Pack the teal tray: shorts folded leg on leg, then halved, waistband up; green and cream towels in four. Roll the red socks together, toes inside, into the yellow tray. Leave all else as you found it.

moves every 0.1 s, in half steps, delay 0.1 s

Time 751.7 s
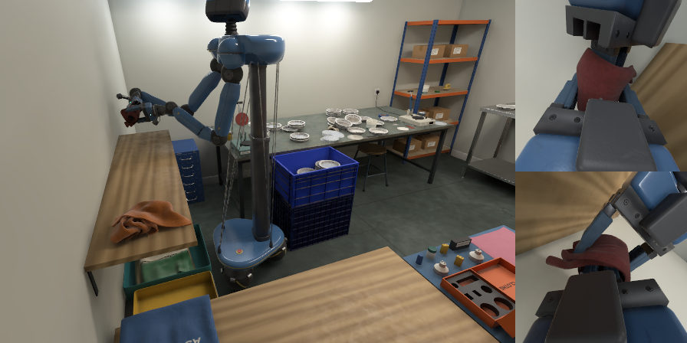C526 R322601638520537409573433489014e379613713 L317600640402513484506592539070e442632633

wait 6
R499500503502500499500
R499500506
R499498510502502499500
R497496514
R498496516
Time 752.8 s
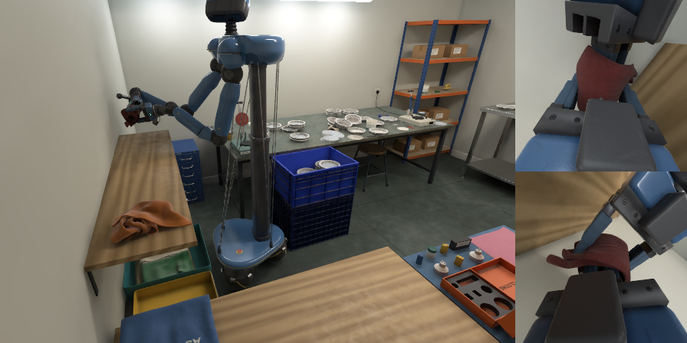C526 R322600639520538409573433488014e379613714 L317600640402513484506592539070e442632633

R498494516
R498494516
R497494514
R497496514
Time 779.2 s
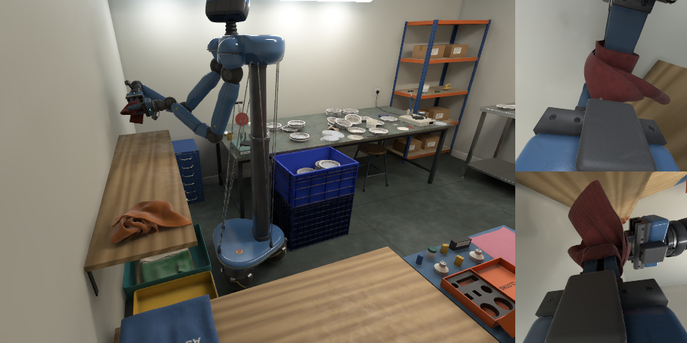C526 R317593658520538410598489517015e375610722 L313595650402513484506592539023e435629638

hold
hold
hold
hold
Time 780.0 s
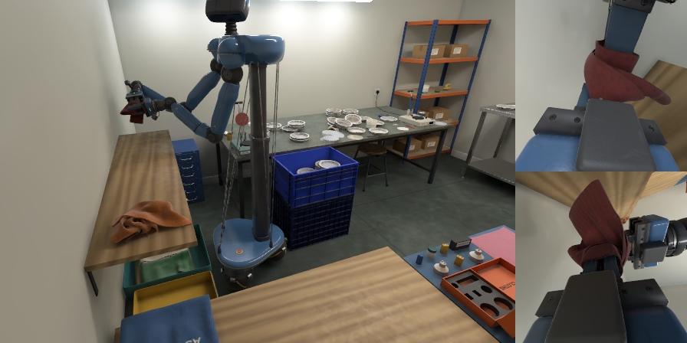C526 R317593658520538410598489517015e375610722 L313595650402513484505592539025e435629638

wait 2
L500500500500500500490
L500500500500500500490
L500498500500500500490
hold
L501500502
hold
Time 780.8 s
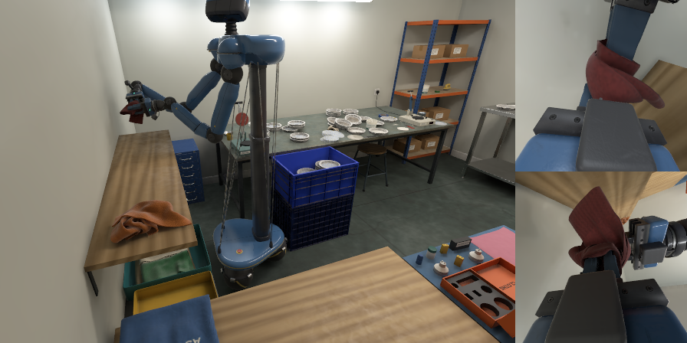C526 R317593658520538410598489517015e375610722 L313595650402513484506592539020e435629638

hold
L501500502500500500507
hold
hold
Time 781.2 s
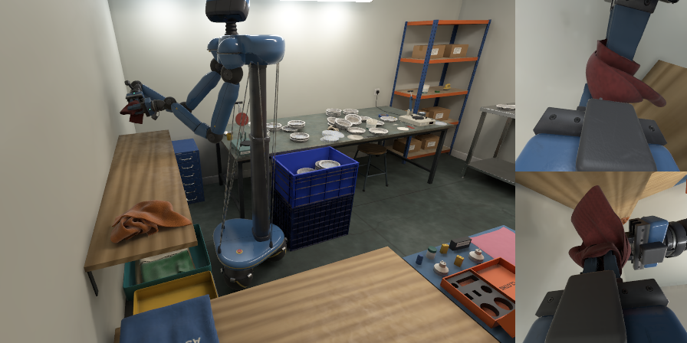C526 R317593658520538410598489517015e375610722 L313595650402513484506592539020e435629638

hold
hold
hold
hold
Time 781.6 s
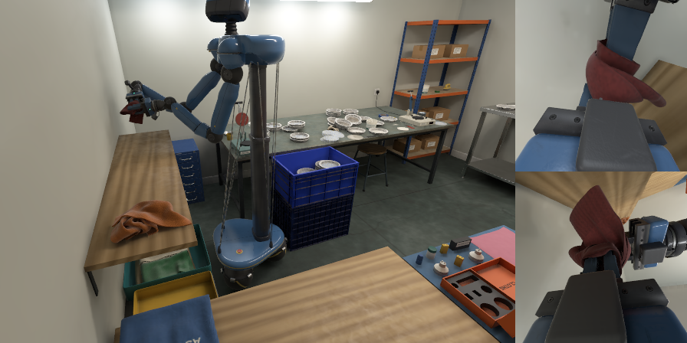C526 R317593658520538410598489517015e375610722 L313595650402513484505592539021e435629638

hold
hold
hold
R501496502499498506500
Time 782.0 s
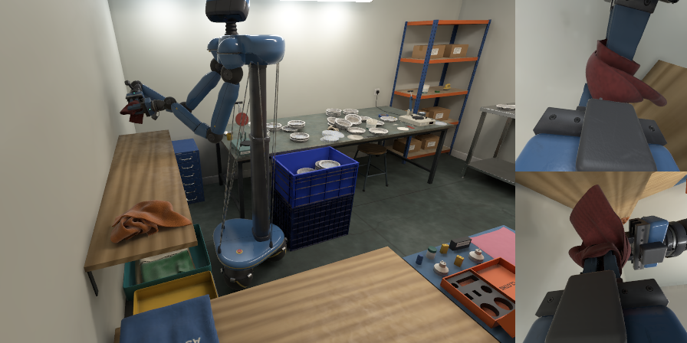C526 R317593658520538410598489517015e374610722 L313595650402513484505592539021e435629638

R499496506498496511500
R498494508496494512500
R498494511496494512500
R499494513499496513500
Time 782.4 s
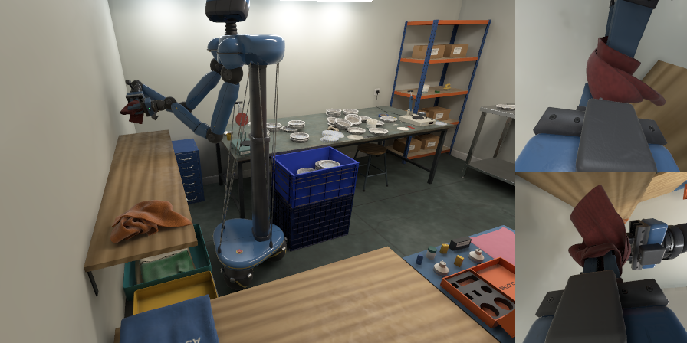C526 R317593659520538410598495520015e374610722 L313595650402513484505592539020e435629638

R497492514499496513500
R498492516496496512500
R496494517498496511500
R497492518499496506500
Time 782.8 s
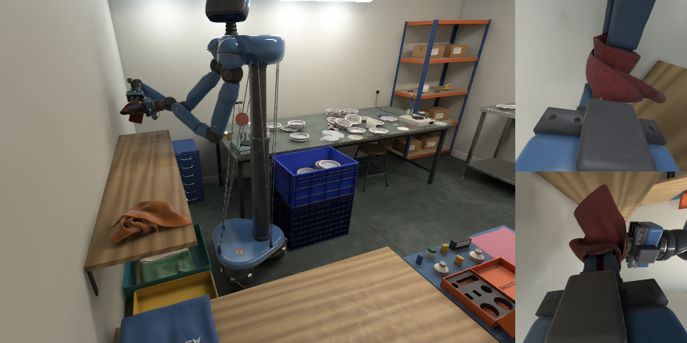C526 R317591662520538409597505523015e373610724 L313595650402513484506592539020e435629638

R497490521
R495490522
R495490522
R497490521
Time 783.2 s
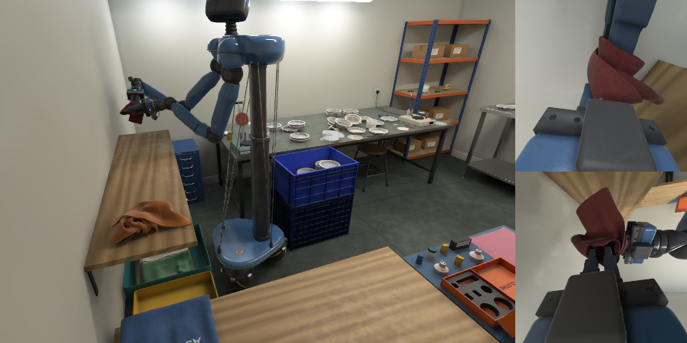C526 R315589666520537410597508525015e372608726 L313595650402513484506592539020e435629638

R497490521
R498492516
R499496510
hold
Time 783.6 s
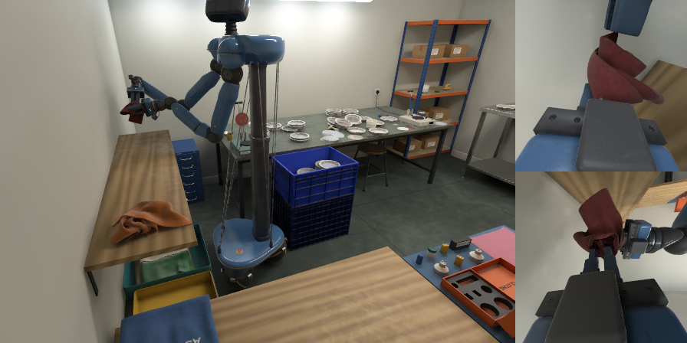C526 R315588671520538410597508525015e371607728 L313595650402513484506592539020e435629638

hold
hold
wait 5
R499498510500504507500 L511502484498498497500
R498496523501508513500 L522502467496498493500
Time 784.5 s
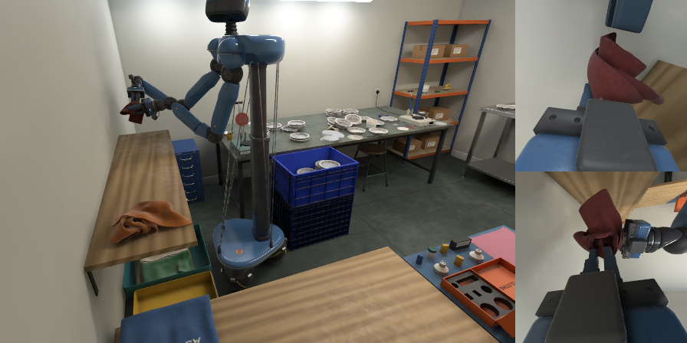C526 R315587671520538410597508525015e371607728 L313595650402513484506592539020e435629638

R499494536501512521500 L532502451494496490500
R500494545503516527500 L541504438491494487500
R500494548504516528500 L544504431490494485500
R497496547501516528500 L544504431490494485500
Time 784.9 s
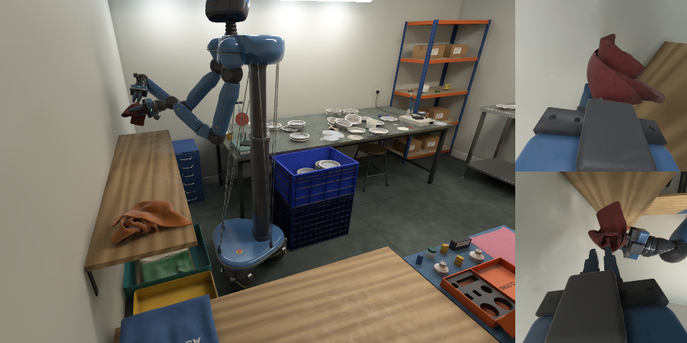C526 R314587679506541409596522516015e374611732 L320596640404519480512593535020e439631635

R498498544501516528500 L541506434492492484500
R499498543504516528503 L536506434493492485500
R499500543508514528500 L536506434492494488500
R501502542513510527504 L537504436494496490500
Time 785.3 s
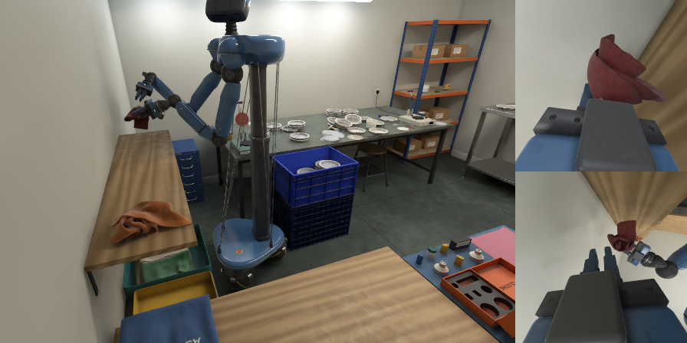C526 R313586689486541410590542505015e380616736 L329597625408529474521593530020e443632631

R504504540515508526500 L534502438496496491500
R506508539516508525500 L532504439496496491500
R506510539519508526500 L530504440496496491500
R506512539519508526504 L530504440497494492500
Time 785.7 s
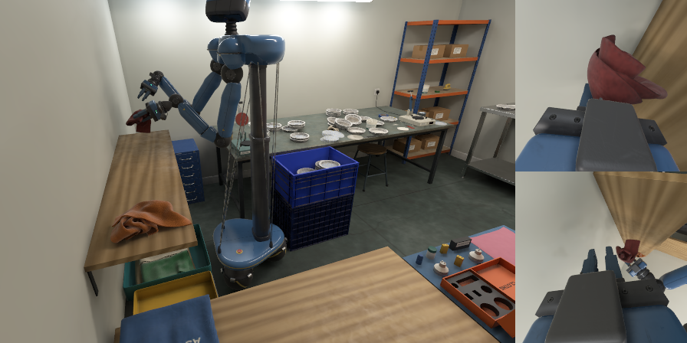C526 R314587698470546416580560504019e385619739 L337598611411535471527592527020e447633628

R505512537519506526500 L530504440497494492500
R507512536519506526503 L529504441496496491500
R508512538516508525500 L529504441496496491500
R507514536516508525500 L530504443497496492500
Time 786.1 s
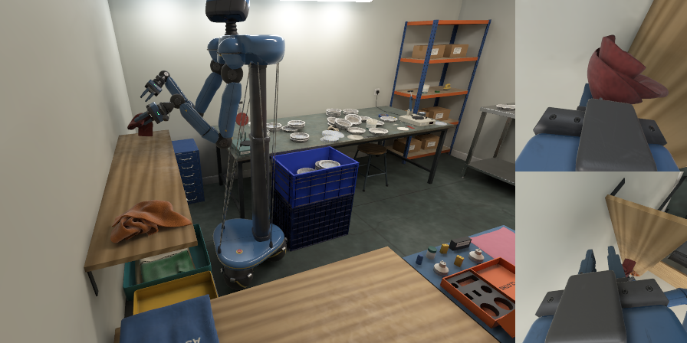C526 R315590707456550425566574510026e391622740 L344599598414540467532591526020e449633625

R505514537519508526500 L532504442496496493500
R506514539519508526504 L532504439495496492500
R504512540517508527500 L535504440496494491500
R503512541519508526500 L537506439497494492500
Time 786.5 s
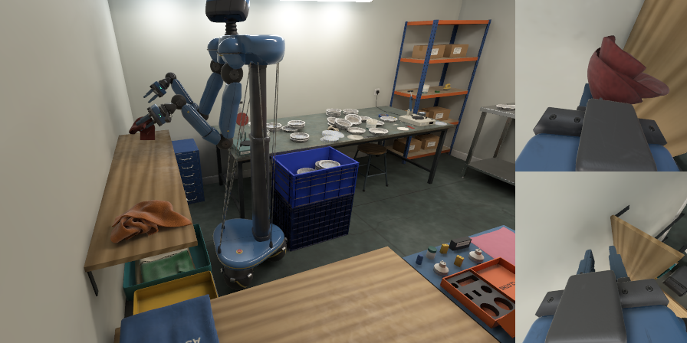C526 R316593715441549435551584517030e399627741 L351600585418544463537590524020e450634623

R503512541523506521500 L538506437498494494500
R502512544525504517505 L543504434500494493500
R502512544528504513500 L548504434500492493500
R500512545528504510500 L551506434501492494500
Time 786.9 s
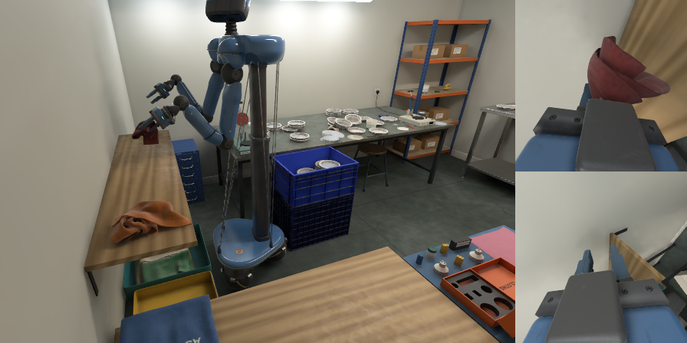C526 R317596725430547446537588529035e406629741 L360601571422548460541588525020e452634620

R500512545528504510500 L553506435501492494500
R500512545526504512504 L556506436501492494500
R500510545526504512500 L557504437501492494500
R499510543526504512500 L558504439501492494500
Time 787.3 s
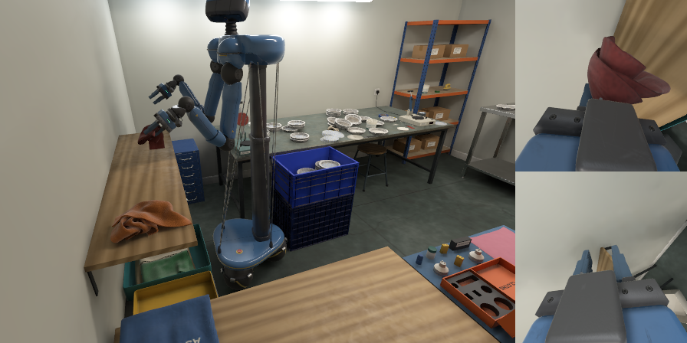C526 R316598735424551458530583547039e409630741 L371603557426551456543586528020e454634617

R499512543526504512500 L559506441502492496500
R499512546528504510505 L561508444502492496500
R500510548528504510500 L564508445501492494500
R501510547528504510500 L565508446501492494500
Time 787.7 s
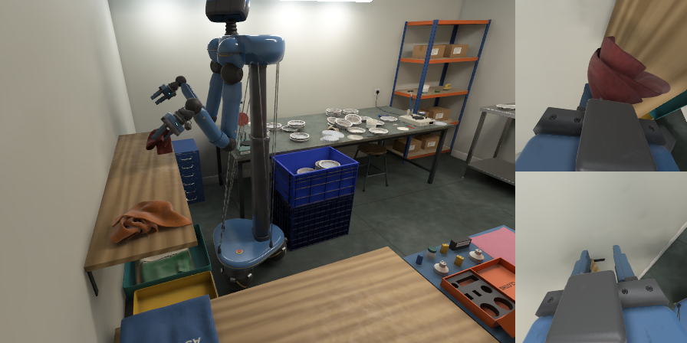C526 R316601745419551471525574562044e412631741 L385604544430554453543584532020e456633614

R501512547528504510500 L566508451501492494500
R502514548529506508500 L568510454501492494500
R504514550528506503500 L570514457501492494500
R502514548526506500500 L572518461502494496500
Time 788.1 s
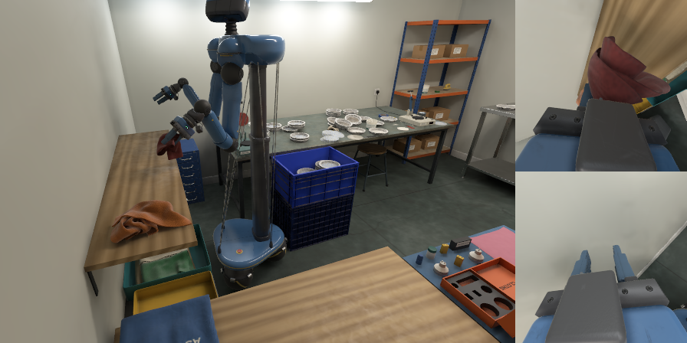C526 R316604755414549485522561576044e417632740 L400606532435557449545582536020e458633611

R502516548525506498500 L573522465504494495500
R504516547523506499500 L572524468504494495500
R505516544523506499500 L574526471502494496500
R505516544524506497500 L576528475502494496500
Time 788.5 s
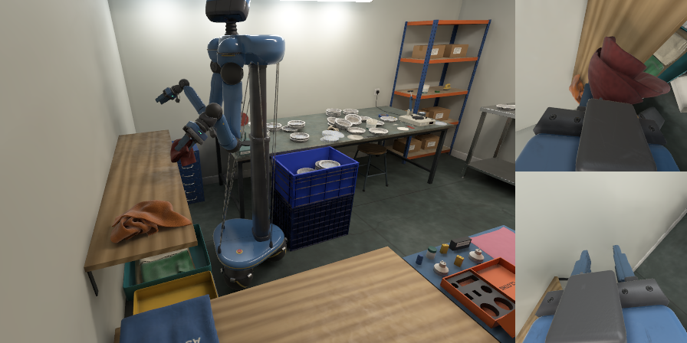C526 R317607766414551498525545586044e418633741 L416611525439560448545580539020e462633610

R505514544522506498500 L577530479
R504514543523506499500 L575530483502496496500
R505514542523506499500 L575530483502494496500
R507514541521506499500 L572530487502494496500
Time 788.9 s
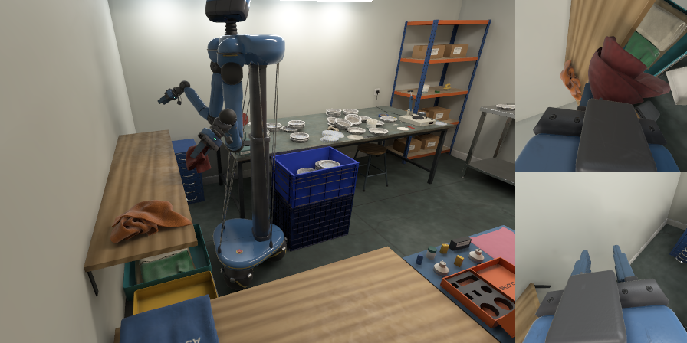C526 R317611776415551511529528591044e420633740 L433618520442562447546578542020e466634611

R504512533518506498500 L560526490503496498500
R502508522513504499500 L542518495503498498500
R502504511 L522510498
hold
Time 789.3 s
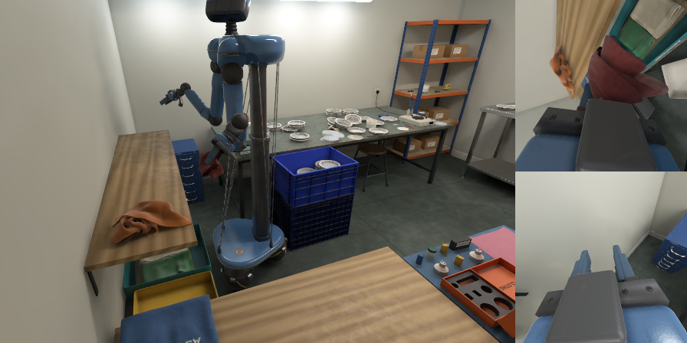C526 R318613783416550521533516593044e422634739 L446623518445564447546577545020e468634612

hold
hold
hold
R500498500
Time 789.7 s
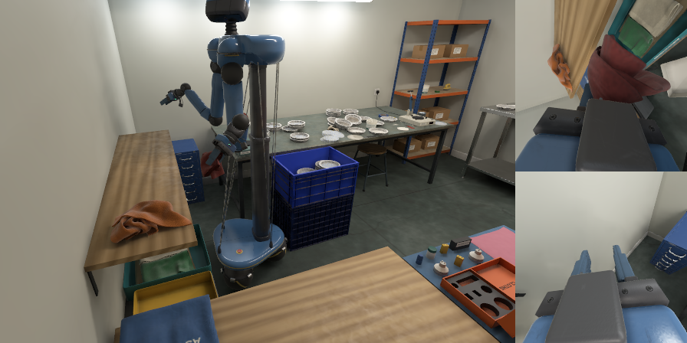C526 R318614783416550522533515593044e422634739 L447624518445564447546577545020e468634612

hold
hold
B503506502
B509518506
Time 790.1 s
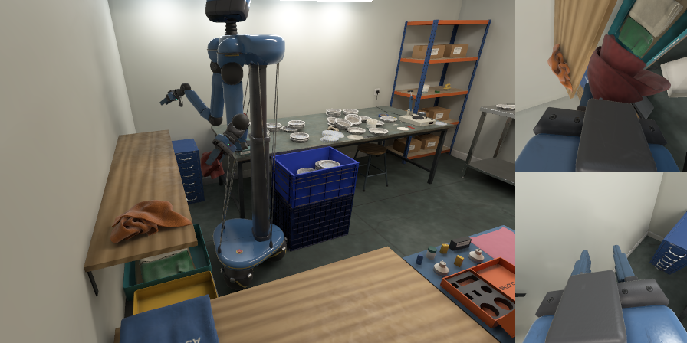C526 R318613783416550522533515593044e422634739 L447624518445564447546577545020e468634612

B515532511
B520542515
B523548517
B523548517
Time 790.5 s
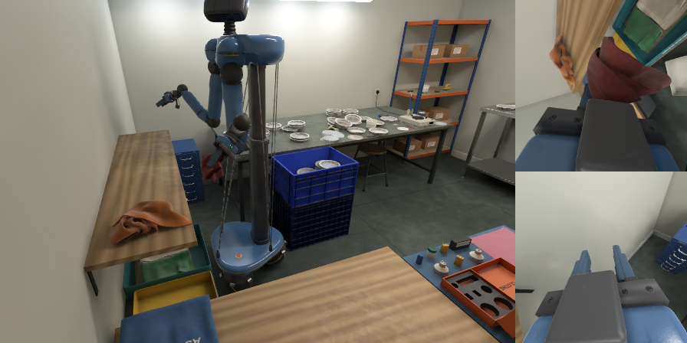C526 R313614767415550518530516594044e418634725 L450622506447564444544577546020e468634599

B520543515
B516533511
B510519507
hold
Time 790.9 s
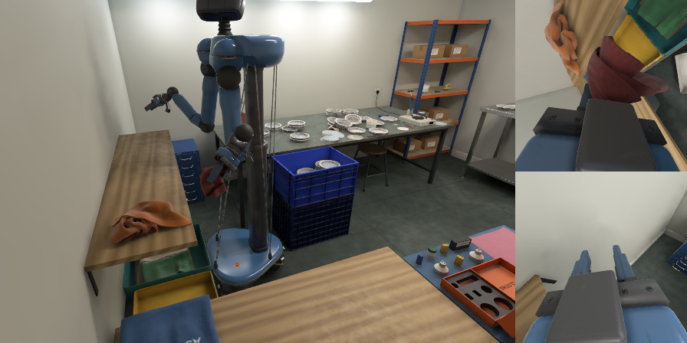C526 R306613734415550516526514596044e413634701 L455625480449565443542576549020e469634578

hold
hold
hold
hold
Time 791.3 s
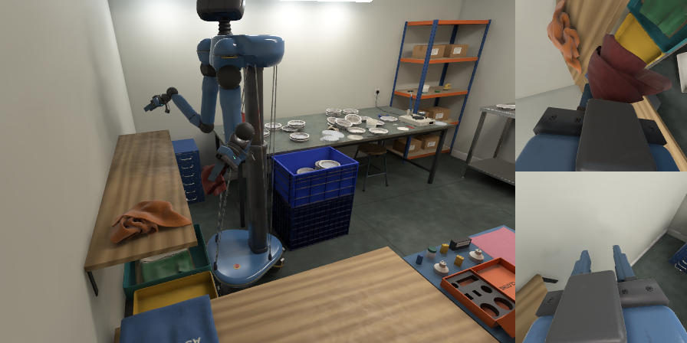C526 R306614736414550515525515596044e413634699 L455623482450564442542577548020e469634577

R500496488
hold
hold
hold
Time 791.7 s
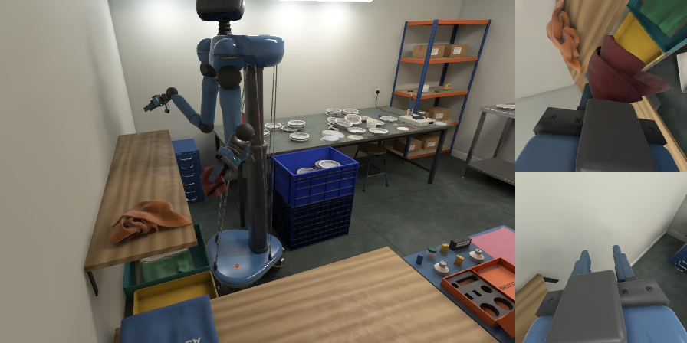C526 R306613734414550515525515596044e413634699 L455624480450564442542576549020e469634576

hold
hold
hold
hold
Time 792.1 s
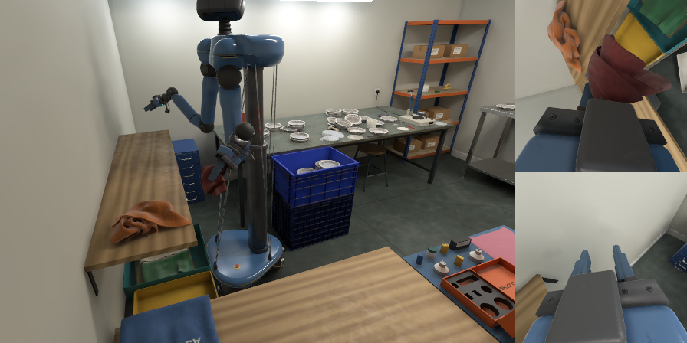C526 R306614735414550515525515596044e413634699 L455623481450564442542577548020e469634576

hold
hold
hold
hold
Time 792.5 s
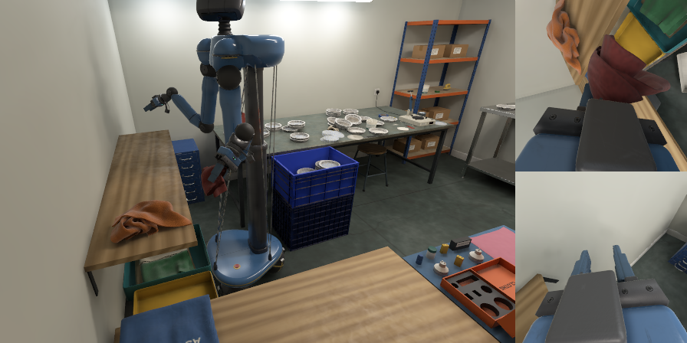C526 R306613734414550515525515596044e413634699 L455624480450564442542577549020e469634576

hold
hold
R501502497 L499502498
R500506500e500508500 L500508500e500508500
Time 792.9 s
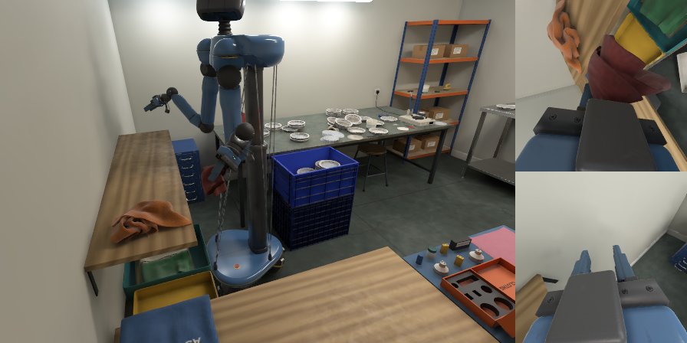C526 R306613735414550515525515596044e413634699 L455624481450564442542577549020e469634576

R500516500e498518501 L500516500e500518500
R500524500e498526501 L501524502e501526497
R500532500e500532500 L500530500e501532497
R500538500e500538500 L500538500e500538500
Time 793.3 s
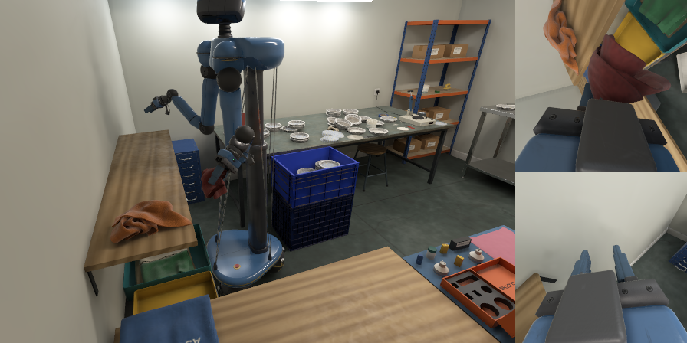C526 R306617734414550515525515596044e413637699 L455627480450564442542577549020e469637576

R500546500e503542498 L500546500e499542503
R500552500e508542497 L500552500e498542508
R501546502e503540498 L500546500e499540506
R501538502e500540500 L501538502e500540500
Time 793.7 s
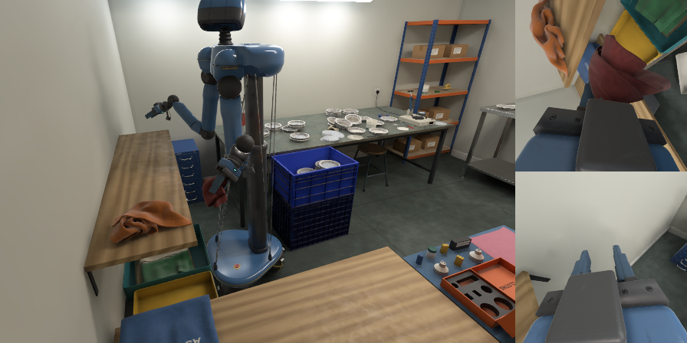C526 R306627735414550515525515596044e414646699 L455638480450564442542577549020e469646577

R500538500e498540501 L501538502e501540497
R500540500e500540500 L500540500e501540497
R500540500e500540500 L500540500e500540500
R500538500e500540500 L500538500e501540497
